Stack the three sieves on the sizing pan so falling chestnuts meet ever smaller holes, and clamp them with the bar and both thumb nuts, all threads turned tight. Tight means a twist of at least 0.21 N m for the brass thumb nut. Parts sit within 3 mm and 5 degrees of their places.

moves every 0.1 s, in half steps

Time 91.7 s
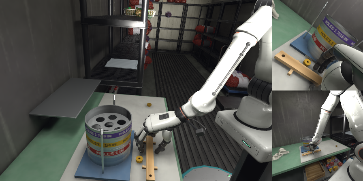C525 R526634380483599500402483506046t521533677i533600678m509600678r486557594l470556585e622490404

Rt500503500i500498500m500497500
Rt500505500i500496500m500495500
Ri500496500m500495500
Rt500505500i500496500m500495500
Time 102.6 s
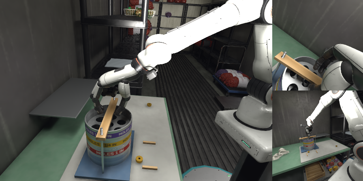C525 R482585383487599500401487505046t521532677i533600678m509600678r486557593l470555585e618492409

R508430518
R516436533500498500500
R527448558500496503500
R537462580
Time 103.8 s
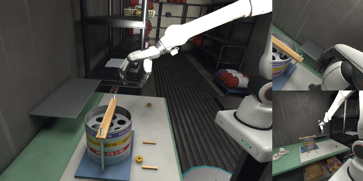C525 R505578433480598500402480502046t522533677i533600678m509600678r486557593l470555585e643483420

R546534588500504497500
R546538588501504496500
R546542585502504494500
R547546583501502493500i500501500m500501500
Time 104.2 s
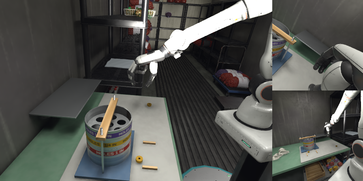C525 R515587451483599500402483504046t522533677i533600678m509600678r486557593l470555585e645483422

R545548582501502493500
R544550581501502490500
R545554576502502489500
R540558572502502489500
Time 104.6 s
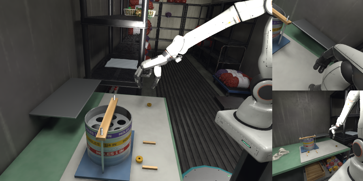C525 R525598469489599501401489505047t522533677i533601678m509601678r486557593l470555585e641484427

R539568568502502489500
R535574560501500490500
R530582548501500490500
R522588538501502493500
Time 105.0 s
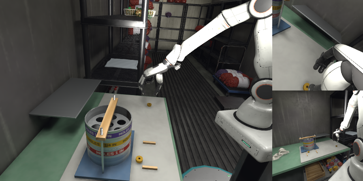C525 R532615481497600500400497506047t522533677i533601678m509601678r486557593l470555585e633487436

R514584523501502496500
R509568511
R503536503503500500500
R501510498
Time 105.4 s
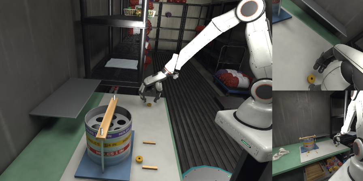C525 R533628484499600500400499506047t522533677i533601678m509601678r486557593l470555585e625491442

hold
hold
hold
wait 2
R500498497
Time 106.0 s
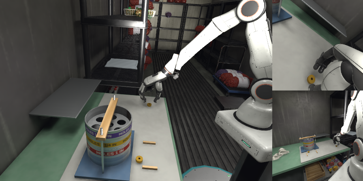C525 R533628484498600501400498506047t522533677i533601678m509601678r486557593l470555585e625491442

hold
hold
hold
R501520498
R501538498
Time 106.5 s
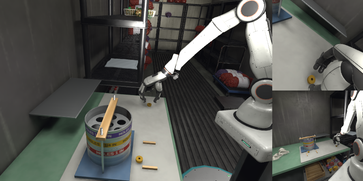C525 R533629484498600501400498506047t522533677i533601678m509601678r486557593l470555585e625492443

R501542498
R500528500500500500500
R503516500
hold
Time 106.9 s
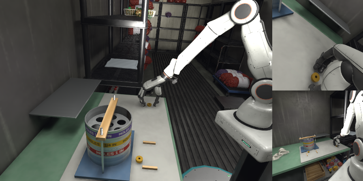C525 R533635484499600500400499506047t522533677i533601678m509601678r486557593l470555585e621494445

Rt499499500
hold
R501506498
R501502498
R501500498t499502500i500498500m500497500
Rt499504500i500496500m500495500
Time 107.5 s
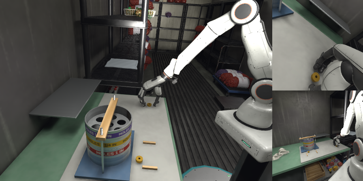C525 R533635484499600501400499506046t522533676i533600678m509601678r486557593l470555585e621494445

Ri500496500m500495500
Rt500505500i500496500m500495500
R500500500t500505500i500496500m500495500
Rt500505500i500496500m500495500
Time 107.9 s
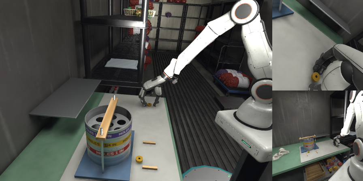C525 R533635484500600500400499506039t522534677i533595678m509594678r486557593l470555585e621494445

Rt500506500i500496500m500495500
Rt500507499i500496500m500495500
Rt500508499i500496500m500495500
Rt500508499i500496500m500494499
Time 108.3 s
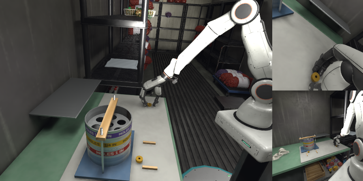C525 R533635484500600500400500506030t522537677i533590678m509588678r486557593l470555585e621494445

Ri500496500m500494500
Rt500506500i500496500m500495500
Rt500503500i500495500m500501500
Rt499501499i500495500
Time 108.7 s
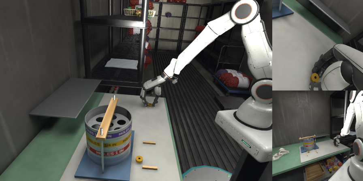C525 R533635484499600500400499506023t522540677i534585678m509583678r486557593l470555585e621494445

Rt500507498i500499499m500496498
Rt501515497i499497498m500492498r500501497l500501497
Rt502522494i499494497m500490496r500500496l501500496
Rt502522494i499492497r500500496l501501496
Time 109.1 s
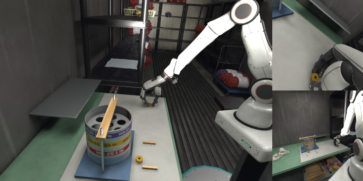C525 R533635484499600501400499506020t522542677i534585678m509582678r486557591l470556582e621494445

R500498497m499491496r500500496l501501496
R500484497t501520495r500501496
R500470500r500501496l501501497
R502462501i498491497r500501496l500501497
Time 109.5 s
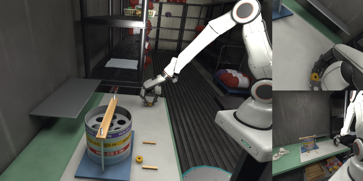C525 R533632484499600501400499506019t522543677i534585677m508582678r486557586l470557578e623493444

R503466500
R501478498r500501496l500501497
hold
Rr499501497l500501497
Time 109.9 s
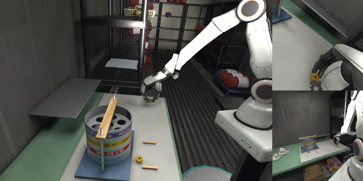C525 R533627484499600501400499506019t522543677i534585678m508582678r486558581l469559574e625491442

hold
R501494498r499502499
R498466496
R493434486
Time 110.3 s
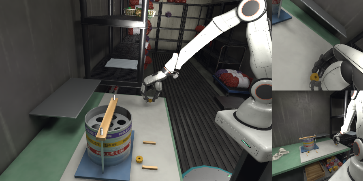C525 R533625483499600500400499506019t522543677i534585678m508582678r485560580l469559572e627490441

R482414471
R471412454
R461418442500502500500
R454426431
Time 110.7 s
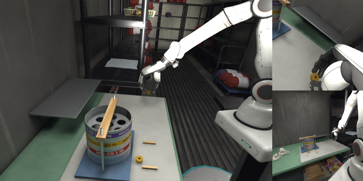C525 R527607474498600501400498507019t522543677i534585678m508582678r485560580l469559572e634486432

R451438423498502499500
R448444420
R448446420500502500500
R448446420
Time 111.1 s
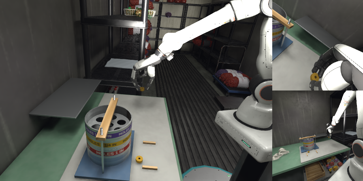C525 R515594457499600501400499508019t522543677i534585678m508582678r485560580l469559572e636485426

R445450417
R445454417
R445456417
R445456415497500503500
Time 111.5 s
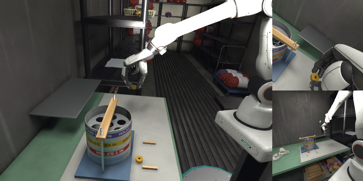C525 R503584439499600501400499509019t522543677i534585678m508582678r485560580l469559572e632486423

R443460413497498503500
R443466416
R442472415499496502500
R445480417
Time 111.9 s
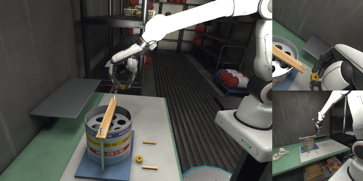C525 R490577420498600500400498507019t522543677i534585678m508582678r485560580l469559572e624488419

R460496439499498502500
R476508463499498502500t500519495m500490496r500501499
R490508484
hold
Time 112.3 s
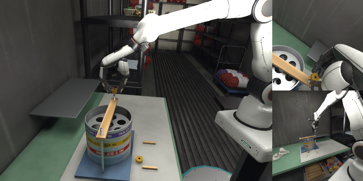C525 R483577410499600500400499506019t522543677i534585677m509582678r486561579l469559572e618491417

hold
hold
hold
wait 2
R503498503
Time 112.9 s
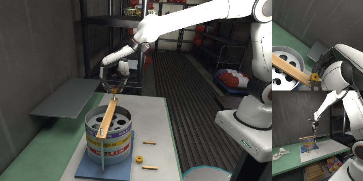C525 R483577410498600500400498506019t522543677i534585677m509582678r486561579l469559572e618491417

hold
R503498503
hold
hold
R502502501
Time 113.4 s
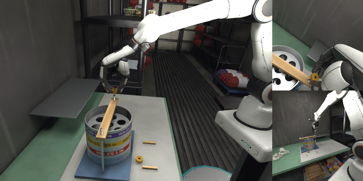C525 R483577411498600500400498506019t522543677i534585677m509582678r486561579l469559572e618491417

R502506501
R502508501
R503506500
R503506500
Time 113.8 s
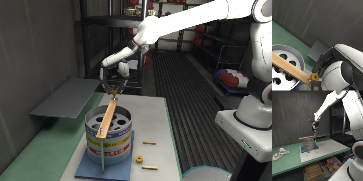C525 R483579411498600499400498506019t522543677i534585677m509582678r486561579l469559572e618491417

R503506500
R502506501
R502506501
R503504500
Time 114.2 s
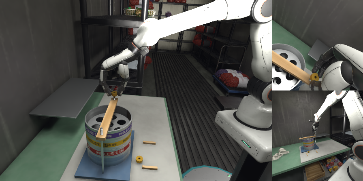C525 R483581411498600500400498506019t522543677i534585677m509582678r486561579l469559572e617491417

R503500500
hold
hold
hold
R502502501
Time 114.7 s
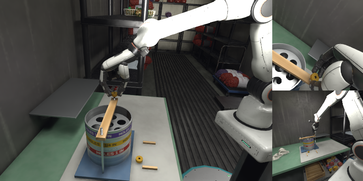C525 R483581411498600500400498506019t522543677i534585677m509582678r486561579l469559572e617491417

R502508501
R502512501
R503512500t500514496i499493498m500492496
Rt500505499i500498500m500497499
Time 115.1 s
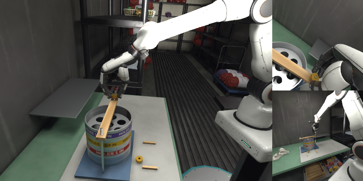C525 R483584411498600500400498506019t522543677i534585678m509582678r486561579l469559572e617492417

Rt500499500i500501500m500501500
Rt500499500i500501500m500501500
Rt500498500i500502500m500502500
Rt500498500i500502500m500502500
Rt500495500i500506500m500507500r500499502l500499502
Rt499491500i500511500m500515500r501496504
